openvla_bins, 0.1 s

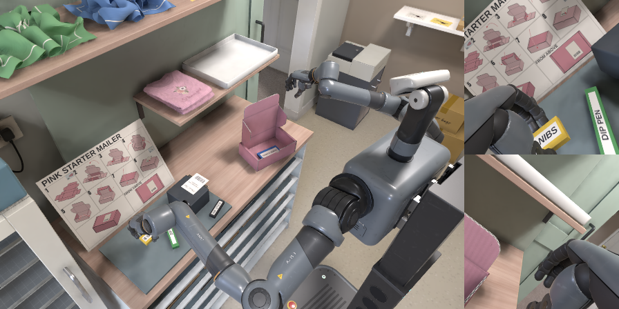R 268 -277 1465, -15 55 82, -56 -73 39, 31, tips 17 23 124, 26 70 125, 6 70 125, -15 70 121. L -281 269 1129, -2 72 70, 77 46 -44, 32, tips 17 -21 123, 26 -70 125, 6 -70 124, -15 -70 121. Base. Camera 1933, 0 -71 -71

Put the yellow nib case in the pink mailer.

128 128 128 128 128 128 82 128 128 128 128 128 128 128 128 128 128 128 128 139 113 134 128 130 130 47 128 128 128 128 128 128 128 128 128 128 128 128 128 128 128
